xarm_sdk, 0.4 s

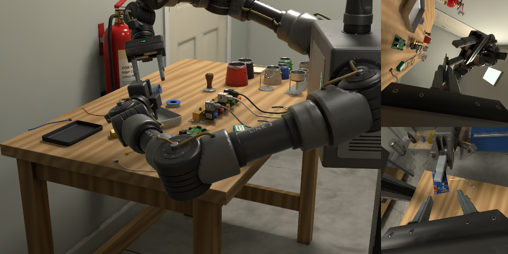R 569 -189 219, -23 65 -72, 97 18 -15, 58. L 548 -129 201, -17 -98 6, 17 3 98, 9. Base. Camera 318 1320 634, 9 -93 -35, -100 -9 -1
right.set_servo_cartesian([569.0, -189.5, 219.0, -168.1, -42.3, 92.4])
right.set_gripper_position(446)
left.set_servo_cartesian([548.2, -129.3, 200.7, 86.4, 9.4, -10.5])
left.set_gripper_position(68)
base.move(0.0, 0.0, 0.0)

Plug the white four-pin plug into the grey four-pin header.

right.set_servo_cartesian([605.4, -175.9, 186.1, -177.0, -30.3, 103.9])
right.set_gripper_position(230)
left.set_servo_cartesian([530.1, -68.7, 212.7, 86.3, 9.4, -10.5])
left.set_gripper_position(4)
base.move(0.1, 0.0, 0.0)
